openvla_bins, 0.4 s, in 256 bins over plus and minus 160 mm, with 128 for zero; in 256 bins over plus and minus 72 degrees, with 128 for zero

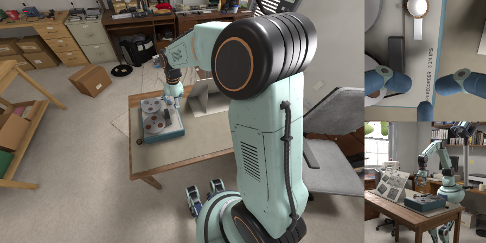R -42 -96 666, 0 57 82, 98 17 -12, 28, tips 0 -25 131, 18 10 129, -18 10 129. Base. Camera 665, 0 -57 -82

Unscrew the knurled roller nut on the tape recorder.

107 89 166 127 154 166 72 128 128 128 128 128 128 128 128 128 128 128 128
